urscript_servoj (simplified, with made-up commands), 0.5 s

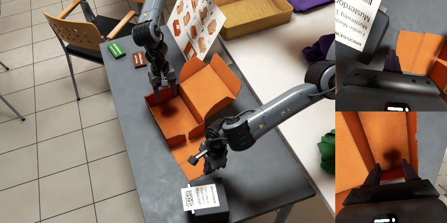R joints 62 31 -81 74 -71 -17 -126, 530 -179 107, 4 12 -99, 96 -29 0, 59. L joints 47 13 -45 45 -58 -47 -110, 620 155 54, 19 -5 -98, -27 -96 0, 0. Torso joints 510. Base. Camera 959 528 1052, -32 -53 -79, -77 63 -11
right: servoj([1.0886, 0.5489, -1.4135, 1.2973, -1.2453, -0.2907, -2.2052])
right: rq_move(96)
left: servoj([0.8212, 0.2213, -0.7782, 0.7892, -1.0098, -0.8254, -1.9263])
left: rq_move(255)
set_torso([0.510])
set_base([0.000, 0.000, 0.0000])

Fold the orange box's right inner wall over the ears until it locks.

right: servoj([1.0132, 0.4707, -1.4709, 1.1196, -1.0961, -0.2828, -2.3245])
left: servoj([0.8174, 0.1846, -0.8345, 0.6611, -0.8799, -0.7448, -2.0260])
set_base([0.000, 0.000, -0.0002])
